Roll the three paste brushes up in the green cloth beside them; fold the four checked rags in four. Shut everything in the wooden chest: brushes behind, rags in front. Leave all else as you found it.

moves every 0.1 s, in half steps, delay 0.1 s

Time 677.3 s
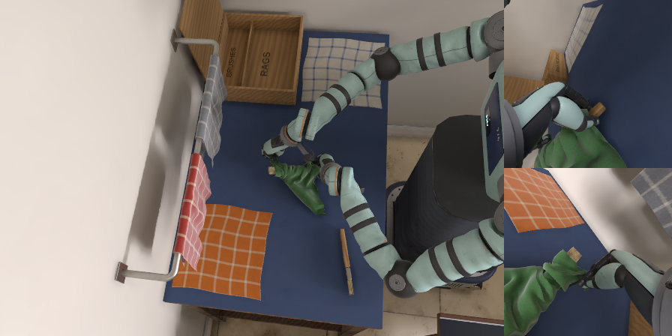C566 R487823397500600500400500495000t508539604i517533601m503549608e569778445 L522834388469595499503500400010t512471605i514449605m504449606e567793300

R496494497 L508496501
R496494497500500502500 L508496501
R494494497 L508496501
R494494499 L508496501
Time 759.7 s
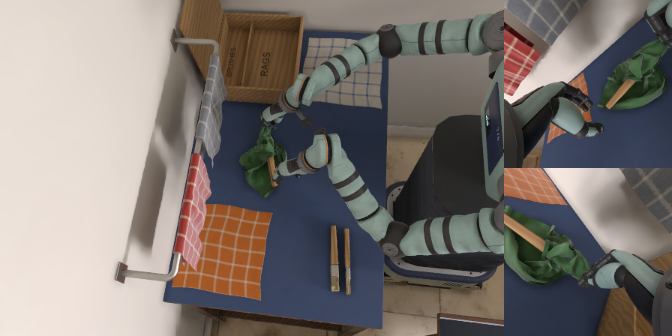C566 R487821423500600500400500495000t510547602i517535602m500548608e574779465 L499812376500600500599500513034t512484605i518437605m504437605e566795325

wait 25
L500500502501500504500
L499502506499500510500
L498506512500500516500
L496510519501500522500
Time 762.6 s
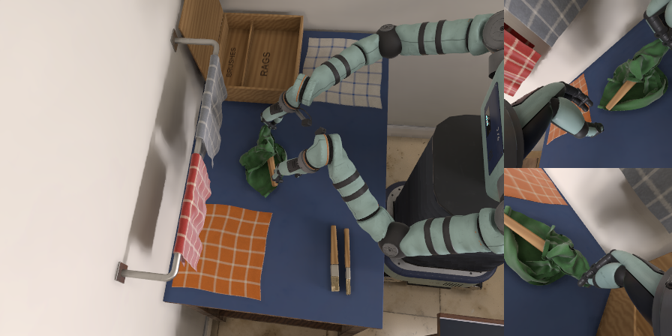C566 R487821423500600500400500495000t510547602i517535602m500548608e574779465 L498812377495600500599505514034t512484605i518437605m504437605e566796324

L495512523500500528500
L495514523500500530500
L495516523500500528500
L493516523500500528500
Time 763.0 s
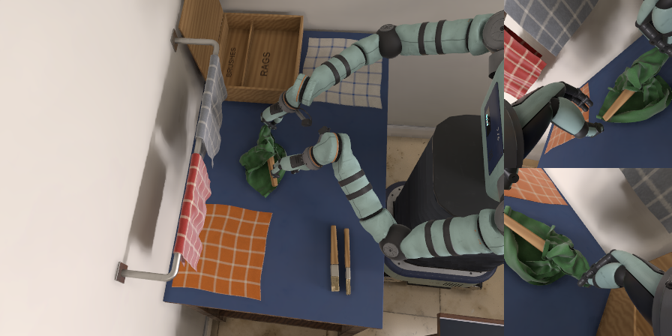C566 R487821423500600500400500495000t510547602i517535602m500548608e574779464 L496816382475597499596525514034t512484605i518437605m504437605e567797324

L493516523500500530500
L493516523500502530500e496496502
L493516521499502526500
L492514515501500522500
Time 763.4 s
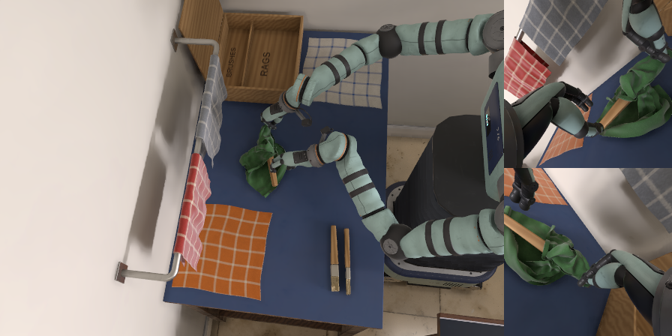C566 R487821423500600500400500495000t510547602i517535602m500548608e574779464 L493820388454589498588546513034t512484605i518437605m504437605e567797325

L493514511502500516500
L493514505501500508500
L492514501
L490514499
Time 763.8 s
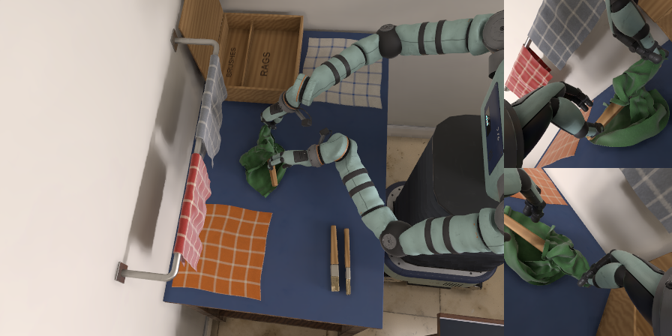C566 R487821423500600500400500495000t510547602i517535602m500548608e574779464 L490824390445584498583554513034t512484605i518437605m504437605e568797327

L490514499
L492514497
L492512497
L492510499
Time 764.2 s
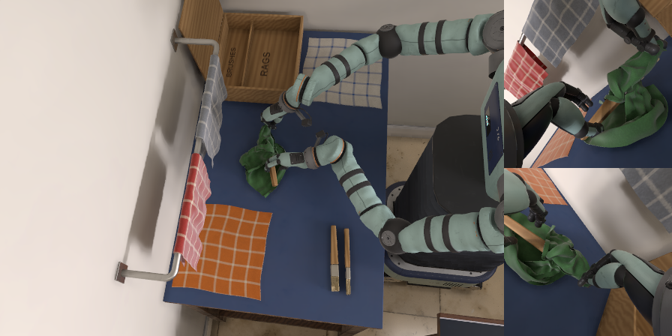C566 R487821423500600500400500495000t510547602i517535602m500548608e574779464 L488828390446584498583554513034t512484605i518437605m504437605e567796328

L496508501
L498504498
hold
hold
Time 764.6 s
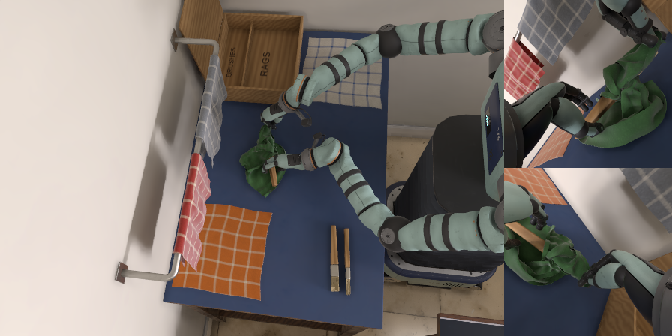C566 R487821423500600500400500495000t510547602i517535602m500548608e574779465 L486830390446584498583554513034t512484605i518437605m504437605e567796329

hold
hold
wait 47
L502498500t500498500m500501500
Lt500494500i500504500m500505500
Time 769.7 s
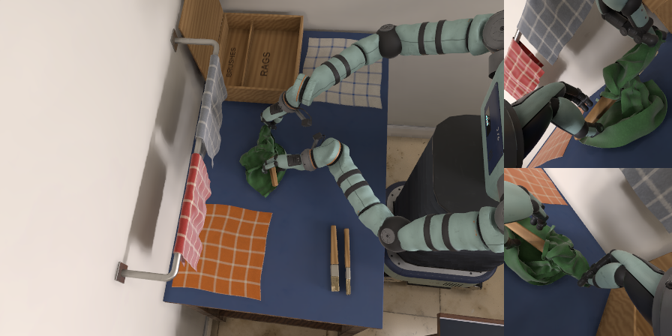C566 R487821423500600500400500495000t510547602i517535602m500548608e574779465 L486830390446584498583554513034t512484605i518437605m504438605e567796329

hold
Lt500495500i500504500m500505500
L502498498t500495500i500504500m500505500
Lt500496500i500504500m500505500
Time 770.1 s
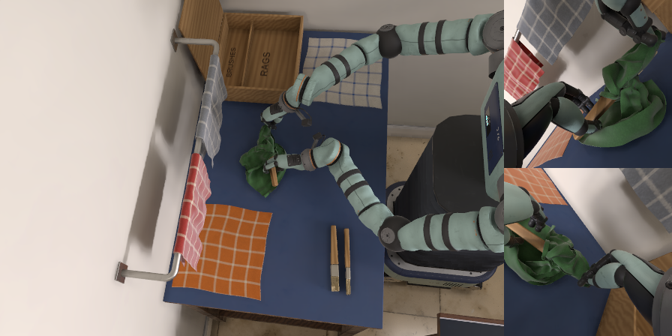C566 R487821423500600500400500495000t510547602i517535602m500548608e574779465 L486830390446584498583554513022t513478605i518442605m504444605e567796329

Lt500496500i500504500m500505500
Lt500495500i500504500m500505500
Lt500499499i500499500m500501499
Lt501487496i500507498m500504498
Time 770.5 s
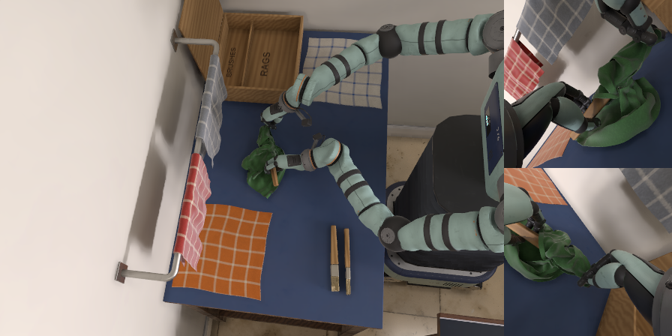C566 R487821423500600500400500495000t510547602i517535602m500548608e574779465 L486830390446584498583554513014t513474604i518446605m504449605e567796329

Lt502476491i499515495m500508497
Lt504470486i499520492m500510496
Lt503478489m500508497
Lm500505498
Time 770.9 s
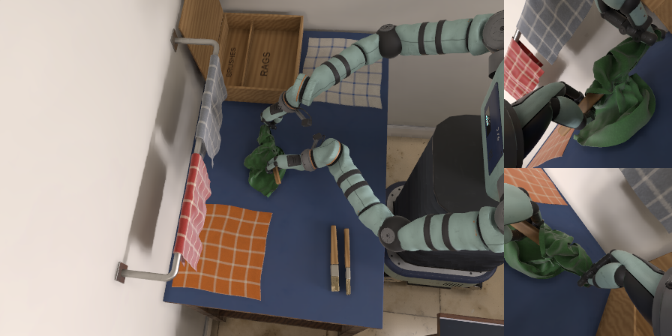C566 R487821423500600500400500495000t510548602i517535602m500548608e574779465 L486830390446584498583554513000t513459600i516453603m503457602e567796329

Li500514494m501505498
Lt504484491
Lt504483490i501515493m501505498
Li503516493
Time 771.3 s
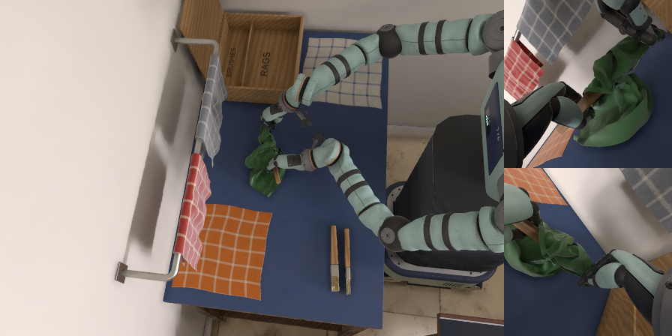C566 R487821423500600500400500495000t510548602i517535602m500548608e574779465 L486830390446584498583554513000t513459600i515453604m504457602e567796329

hold
L502496498t503482490m500506498
L503496496i502516493
L503496494
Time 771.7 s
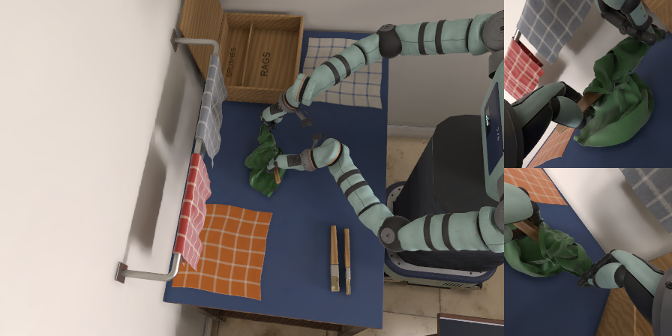C566 R487821423500600500400500495000t510548602i517535602m500548608e574779465 L486830390446584498583554513000t513459600i514453604m504458603e567796329

L503496492i502517492m500506497
L503496492t504481489
L503496492
L503496492t503481489
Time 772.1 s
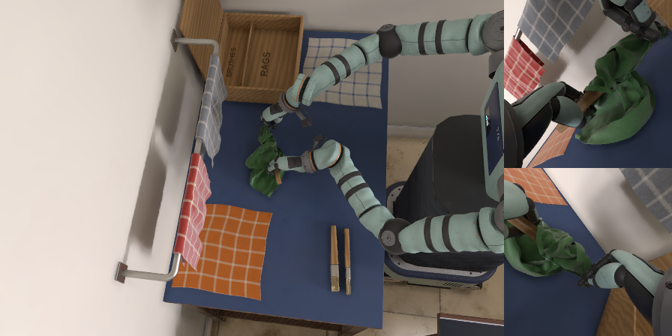C566 R487821423500600500400500495000t510548602i517535602m500548608e574779465 L486830388446584498583554513000t514458600i519455604m505458603e567797327

L503496492
L503496492
L503496492
L503496494i497516492
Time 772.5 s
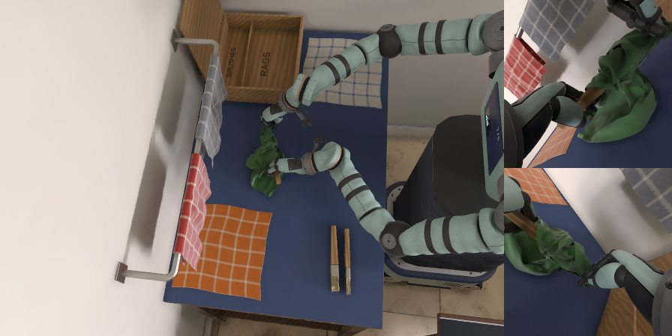C566 R487822423500600500400500495000t510548602i517535602m500548608e574779465 L487830386446584498583554513000t514457600i519455604m505458603e568797326

L503498492e495494493
L503498492m499506497
L503496492
L505496491
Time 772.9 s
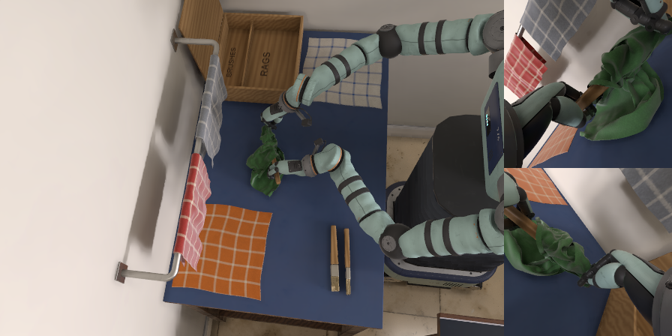C566 R487822423500600500400500495000t510548602i517535602m500548608e574779464 L487830385446584498583554513000t512456600i518455604m503459603e567797324

L505498491m501506497
L503498492t504482490i498517492
L503496492
L503496494
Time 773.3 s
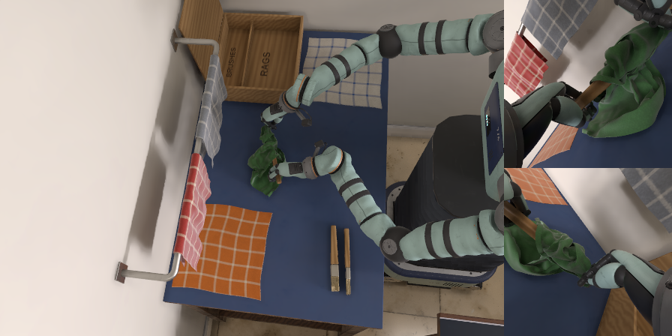C566 R487821423500600500400500495000t510548602i517535602m500548608e574779464 L487830383446584498583554513000t512456600i519455604m503460603e567797322

L503496494t504482489m501506497
Li497516492
hold
hold
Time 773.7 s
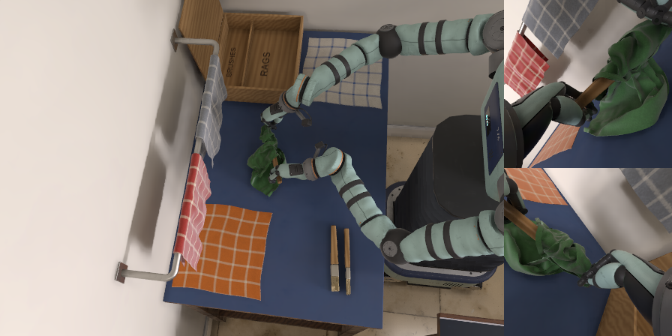C566 R487821423500600500400500495000t510548602i517535602m500548608e574779464 L487830383446584498583554513000t512455600i518457604m503460603e568797321

hold
Lm501507496
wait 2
Lm502506497
hold
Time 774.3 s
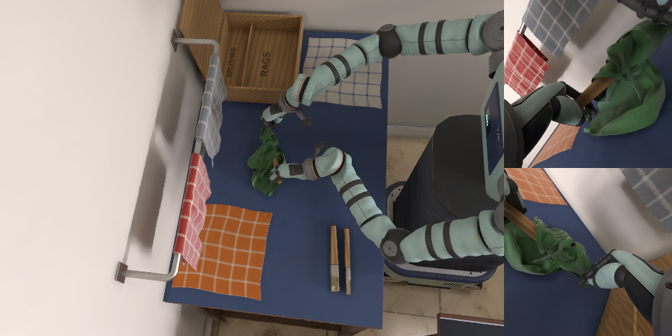C566 R487821423500600500400500495000t510548602i517535602m500548608e574779464 L487830383446584498583554513000t511454599i518458603m502460603e568797321

L502496498
hold
hold
hold
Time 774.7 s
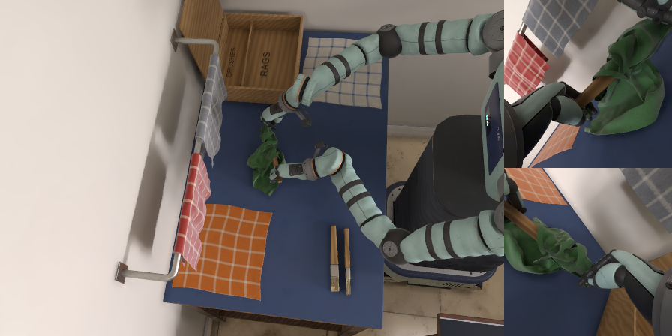C566 R487821423500600500400500495000t510548602i517535602m500548608e574779464 L487830383446584498583554513000t511454599i518458603m503460603e568797321

hold
hold
hold
Li498515492
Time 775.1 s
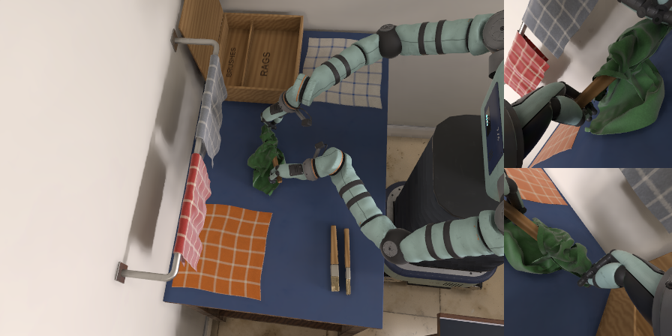C566 R487821423500600500400500495000t510548602i517535602m500548608e574779464 L487830383446584498583554513000t511454599i518458603m503460603e568797321

hold
Lm501507496
hold
Lt505483490
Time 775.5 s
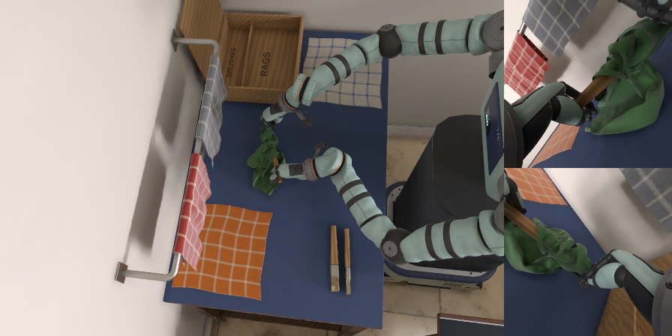C566 R487821423500600500400500495000t510548602i517535602m500548608e574779465 L487830383446584498583554513000t512452598i518461602m503462602e568797321

Lt505485491
hold
hold
hold
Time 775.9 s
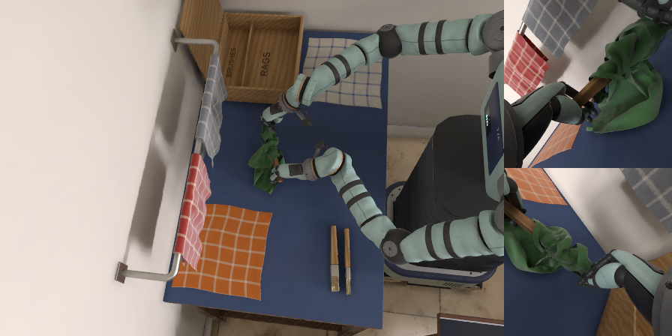C566 R487821423500600500400500495000t510548602i517535602m500548608e574779465 L487830383446584498583554513000t512450598i518461602m503464601e568797321

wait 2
Lt504488493i498511494m501502499
Lt503500499i499503498m500495501
Lt501520505i500488502m500482504
Lt501529506i500480503m498476504
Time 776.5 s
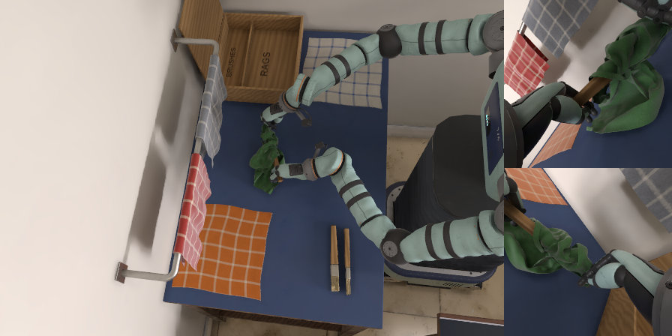C566 R487821423500600500400500495000t510548602i517535602m500548608e574779464 L487830383446584498583554513000t512450598i518461602m504464600e568797321

Li500478504m499477506
Lt500531508i500473505
Li500471505
Lt500528508i499485503
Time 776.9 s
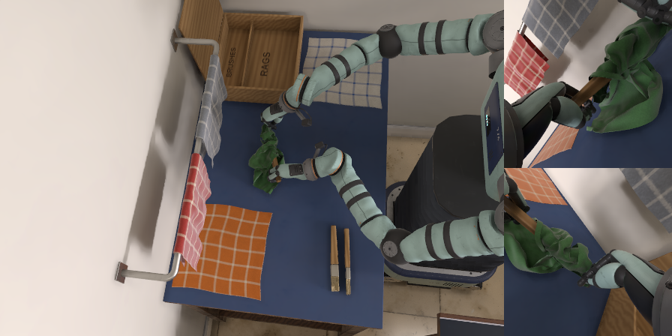C566 R487821423500600500400500495000t510548602i517535602m500548608e574779464 L487830383446584498583554513017t513471603i518438605m503447604e568797321

Li499501500m500493502
hold
hold
Li500502500
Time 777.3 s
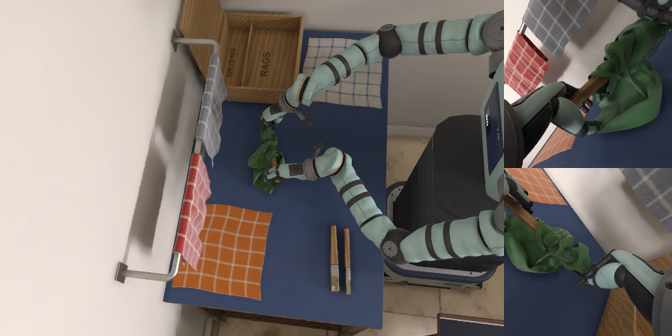C566 R487821423500600500400500495000t510548602i517535602m500548608e574779464 L487830383446584498583554513030t513482604i517439605m503440605e568797321

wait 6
L502494500
L504492501499500496500
L505488505499500492500
L505484507499500490500
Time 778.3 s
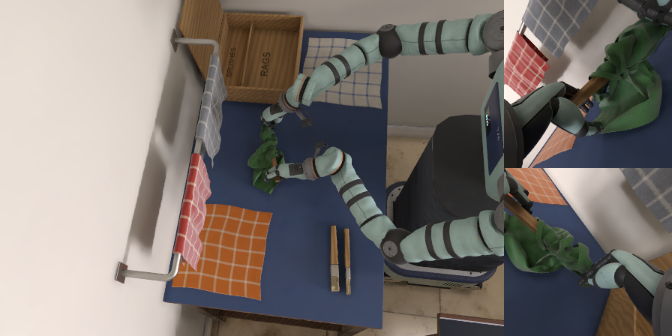C566 R487821423500600500400500495000t510548602i517535602m500548608e574779464 L488829383448585498584552513030t513482604i517440605m503440605e567797322

L505482507498500488500
L505482507498498486500
L505480507498498486500
L505480507498500486500
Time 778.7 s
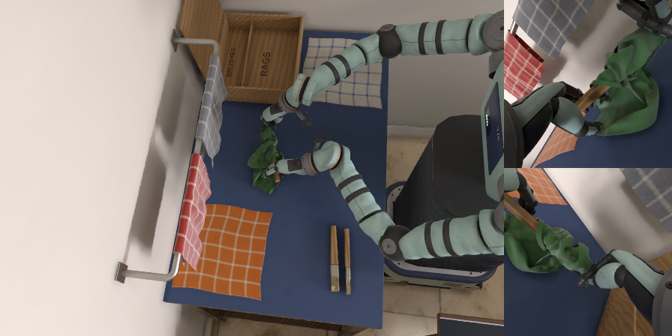C566 R487821423500600500400500495000t510548602i517535602m500548608e574779464 L488826385456590497589544513030t513482604i517440605m503440605e566796324

L505482507498500488500
L505484505498498488500
L504488503
L504490503499500494500
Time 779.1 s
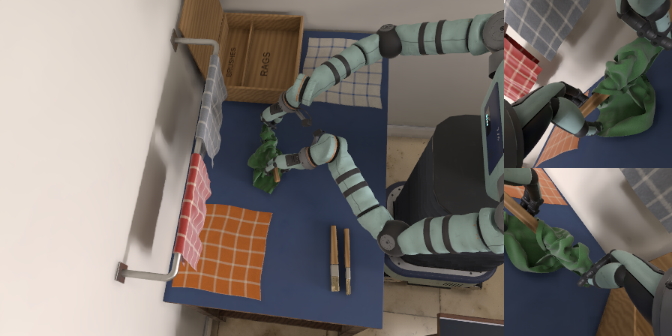C566 R487821423500600500400500495000t510548602i517535602m500548608e574779464 L489823386465593496592536513030t513482604i517440605m503440605e566795327

hold
hold
hold
L502494498498498502500t500499500m501501500
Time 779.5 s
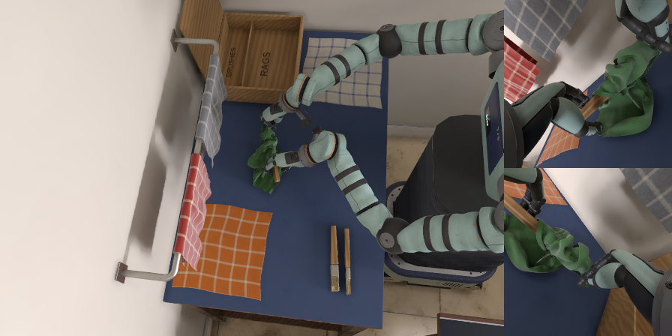C566 R487821423500600500400500495000t510548602i517535602m500548608e574779465 L490823387467594495593534513030t513482604i517440605m503440605e565794328

L502492500497496504500t500492499i500504499m501503499
L500490500495492507500t500498500i500502500m500503500
L498488500493488509500t500495499i500503499m500503499
L498488500491488511500t501487497i500508499m500505499e495490523
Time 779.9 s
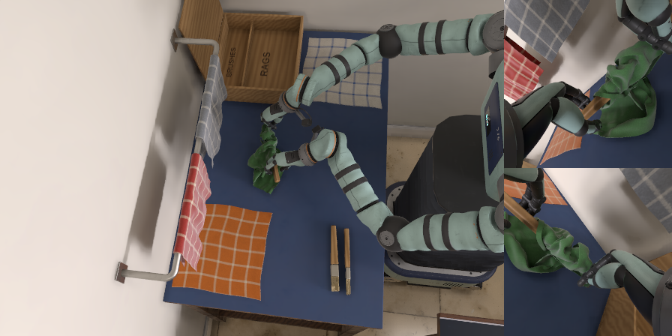C566 R487821423500600500400500495000t510548602i517535602m500548608e574779465 L489822387463593491591538516023t513478604i517442605m504442605e566794331

L500486500491488511500t500499500i500500501m500501500
L500490500495490507500t500504501m500498501
L500492498497494504500t499508502m500497501
L502494498
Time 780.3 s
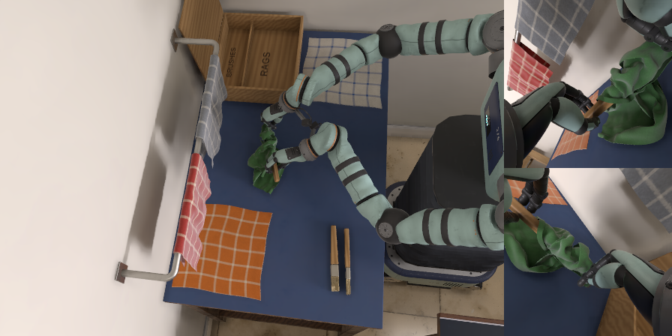C566 R487821423500600500400500495000t510548602i517535602m500548608e574779465 L488820387459589483587544521020t513476604i517443606m504443605e565793334

hold
hold
Lt500496500i500504500m500503500
Lt500494500i500506500m500505500
Lt500494500i500507500m500505500
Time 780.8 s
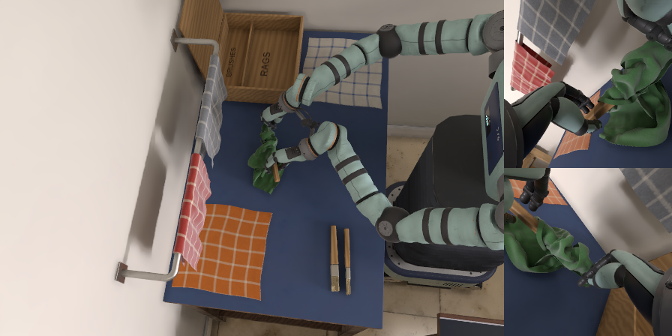C566 R487821423500600500400500495000t510548602i517535602m500548608e574779465 L488820387458589482587545521016t513475605i517447606m504446605e565793334

Lt500495500i500507500m500505500
Lt500495500i500507500m500505500
Lt500498499i500503499m500502499
Lt501492497i500506497m500503498
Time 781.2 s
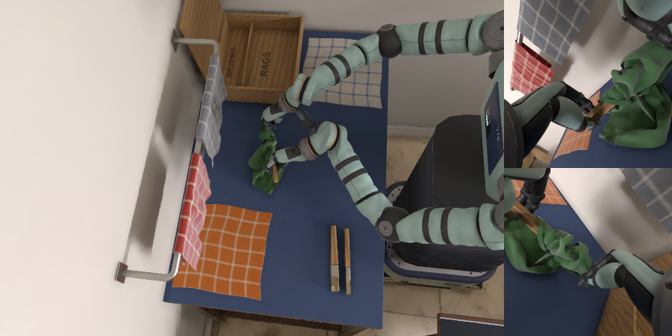C566 R487821423500600500400500495000t510548602i517535602m500548608e574779465 L488820387458589482587545521011t512473605i518450606m504448606e565793334

Lt502485494i499510495m500504497
Lt502481493i499513495m500506498
hold
Lm500506498
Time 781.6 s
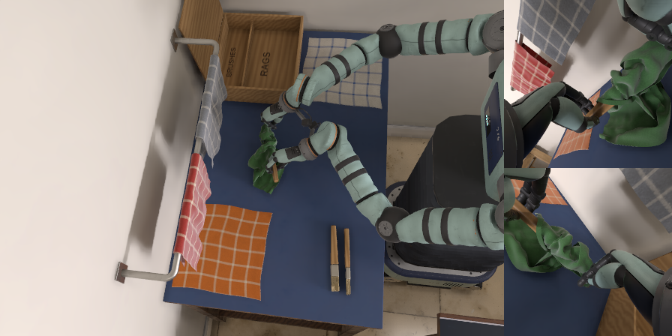C566 R487821423500600500400500495000t510548602i517535602m500548608e574779465 L488820387458589482587545521009t512471604i517451605m503449605e565793334

hold
hold
hold
hold
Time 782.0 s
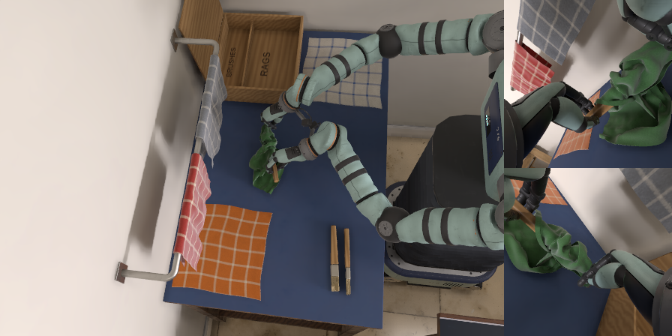C566 R487821423500600500400500495000t510548602i517535602m500548608e574779465 L488820387458589482587545521009t512471604i517451605m503449605e565793334

hold
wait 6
L502496498
L503496496t503475489i499517492m501508496
L503496492t504473487i499518491
